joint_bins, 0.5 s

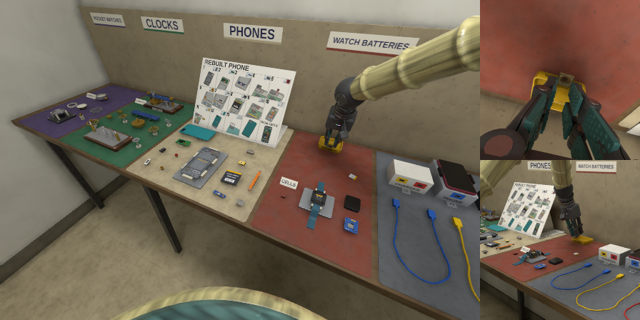R joints 136 6 32 95 -57 -38 60, 844 -4 66, 36 -1 -93, 1 100 -1, 19. Torso joints 461. Base. Camera 125 38 514, 67 33 -67, 44 -90 0

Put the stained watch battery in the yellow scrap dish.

116 127 130 106 134 121 114 37 128 128 128 128
